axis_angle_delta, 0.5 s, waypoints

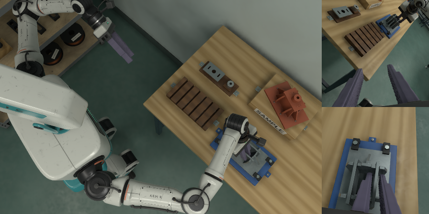R 567 -476 75, 9 -49 -87, -99 -17 0, 15. L 400 121 225, 19 -78 -60, -42 -62 66, 53. Base. Camera 225 -338 1155, 16 22 -96, 81 -59 0

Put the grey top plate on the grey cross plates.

right position: 0.6 5.4 3.9; rotation: -0.01 -0.02 1.00 7.3; gripper: 2.9
left position: 0.0 0.0 0.0; rotation: -0.97 -0.18 0.17 0.1
base: 0.0 0.0 -0.1
